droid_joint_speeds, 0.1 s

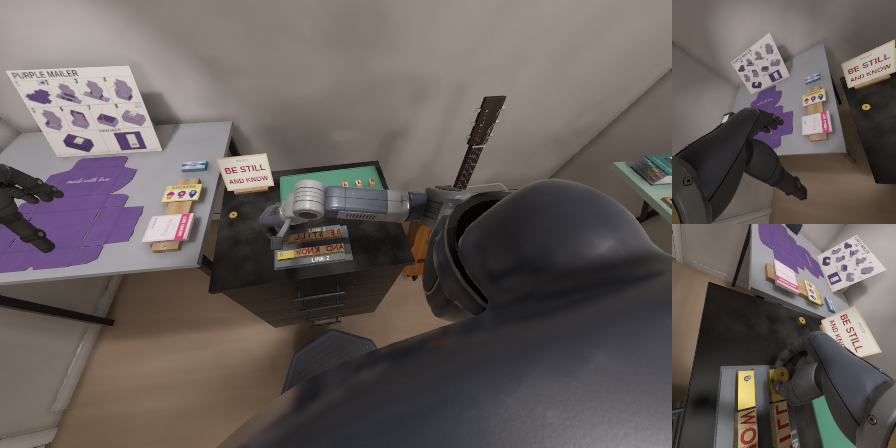R joints 47 53 -95 105 38 -61 25, 458 -59 870, 0 0 -100, 81 59 0, 16, tips 14 30 124, 24 60 125, 6 62 125, -10 43 55, -22 42 51. L joints 55 84 -54 101 66 -97 35, 511 264 1141, 0 0 -100, -100 0 0, 96, tips 15 12 123, 21 -106 124, 4 -106 125, -13 -107 122, -28 -104 102. Torso joints 595. Base. Head -31 57. Camera 94 -35 1443, 47 -28 -84, -51 -86 0

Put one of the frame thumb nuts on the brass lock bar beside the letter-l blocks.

[-0.77, -0.53, 0.38, -0.01, -1.42, -1.43, 2.05, 0.99, 0.000, 0.000, 0.000, 0.000, 0.000, 0.000, 0.000, 0.000, 0.000, 0.000, 0.000, 0.000, 0.000, 0.000, 0.000, 0.00, 0.00, 0.00, -0.01, 0.00, 0.00, -0.01, 0.00, 0.000, 0.000, 0.000, 0.000, 0.000, 0.000, 0.000, 0.000, 0.000, 0.000, 0.000, 0.000, 0.000, 0.000, 0.000, -0.003, 0.000, 0.000, 0.00, 0.00, 0.00]
